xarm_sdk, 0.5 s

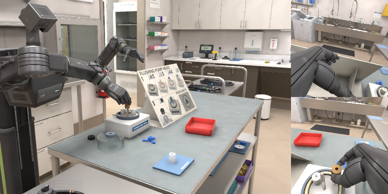R 529 -30 1045, 26 51 -82, 89 -46 0, 8, tips 13 25 104, 13 54 105, 6 37 55, -8 33 50, -18 33 45. L 455 302 1200, 26 -75 -61, -96 -23 -14, 81, tips 13 10 103, 18 -89 104, 3 -89 105, -11 -90 102, -24 -88 86. Base. Camera 898 -1101 1345, -25 94 -24, 97 26 1
right.set_servo_cartesian([529.4, -29.9, 1044.9, -179.7, -34.9, 62.5])
right.set_gripper_position(82)
right.move_thumb(12.6, 25.3, 104.0)
right.move_index(13.4, 54.4, 105.0)
right.move_middle(5.6, 37.0, 55.2)
right.move_ring(-8.1, 33.3, 49.6)
right.move_little(-17.7, 32.7, 44.7)
left.set_servo_cartesian([455.1, 301.7, 1199.6, -167.2, -51.4, -86.9])
left.set_gripper_position(850)
left.move_thumb(12.6, 10.3, 103.3)
left.move_index(17.8, -89.0, 104.3)
left.move_middle(3.3, -89.5, 105.3)
left.move_ring(-10.6, -90.1, 102.1)
left.move_little(-23.7, -87.9, 85.8)
base.move(0.0, 0.0, 0.0)

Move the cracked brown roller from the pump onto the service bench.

right.set_servo_cartesian([592.3, -113.7, 1017.1, -179.9, -35.1, 57.7])
right.set_gripper_position(0)
right.move_thumb(13.6, 35.9, 101.1)
right.move_index(14.6, 44.1, 101.6)
right.move_middle(5.6, 37.5, 53.6)
right.move_ring(-8.1, 34.2, 48.3)
right.move_little(-17.7, 33.7, 43.4)
left.set_servo_cartesian([455.5, 301.2, 1199.5, -167.3, -51.3, -86.8])
base.move(0.1, 0.0, 0.0)
